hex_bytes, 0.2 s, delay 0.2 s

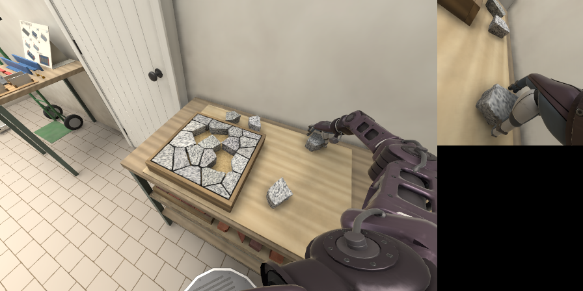R 437 537 525, 18 98 9, -46 0 89, 76, tips 12 -5 105, 20 82 106, 5 84 105, -8 33 56, -18 32 50. Base. Head -22 48. Camera 595, 0 74 67, 100 0 0

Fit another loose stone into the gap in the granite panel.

7FD7FE8048008008000CE8008008008008008008008008008017FE7F3800800800800800800800800
